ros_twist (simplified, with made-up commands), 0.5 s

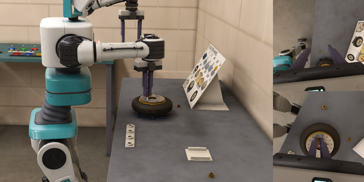R 418 51 945, 0 0 -100, 98 22 0, 12. L 390 336 1151, 0 0 -100, 100 6 0, 76. Base. Camera -3 -1583 1486, 21 93 -30, 98 -21 2

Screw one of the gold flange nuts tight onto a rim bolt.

right_twist: {linear: {x: 0.000, y: 0.000, z: 0.000}, angular: {x: 0.01, y: 0.00, z: -2.13}}
right_gripper: {position: 0.000}
left_twist: {linear: {x: 0.000, y: 0.000, z: 0.000}, angular: {x: 0.00, y: 0.00, z: 0.00}}
left_gripper: {position: 0.076}
cmd_vel: {linear: {x: 0.000, y: 0.000}, angular: {z: 0.000}}
